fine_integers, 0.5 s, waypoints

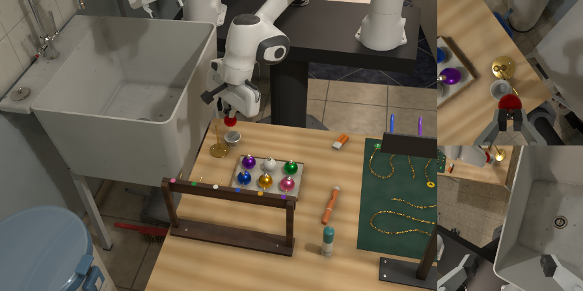R 466 -293 286, 23 39 -89, 30 -90 -31, 80. L 707 -21 112, 27 -17 -95, -54 -84 0, 8. Camera 1678 375 1041, -64 -29 -71, -32 94 -10
46634,-29302,28560,-27234,-3613,-4010,8000,70655,-2050,11158,28882,-8562,4779,808

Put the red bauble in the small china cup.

46642,-29301,28556,-27241,-3611,-4000,8000,72209,-1108,10984,26533,-12761,4868,20
